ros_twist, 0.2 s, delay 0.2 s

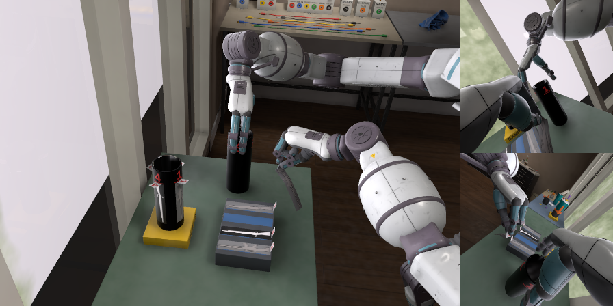R 717 -349 195, -1 0 -100, 39 92 -1, 112, tips 22 -8 153, 30 124 155, 6 124 154. L 635 -225 175, 28 -35 -89, -69 57 -44, 0, tips 20 -50 153, 25 -66 155, 9 -56 79. Camera 1044 612 846, -24 -78 -58, -96 27 4

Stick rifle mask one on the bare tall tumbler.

right_twist: {linear: {x: 0.001, y: 0.001, z: 0.000}, angular: {x: 0.00, y: 0.00, z: 0.00}}
right_gripper: {position: 0.112}
right_thumb: {thumb_x: 0.000, thumb_y: 0.000, thumb_z: 0.000}
right_index: {index_x: 0.000, index_y: 0.000, index_z: 0.000}
right_middle: {middle_x: 0.000, middle_y: 0.000, middle_z: 0.000}
left_twist: {linear: {x: -0.004, y: -0.025, z: -0.021}, angular: {x: -0.62, y: -0.70, z: 0.68}}
left_gripper: {position: 0.000}
left_thumb: {thumb_x: 0.000, thumb_y: 0.000, thumb_z: 0.000}
left_index: {index_x: 0.000, index_y: 0.000, index_z: 0.000}
left_middle: {middle_x: 0.000, middle_y: 0.000, middle_z: 0.000}
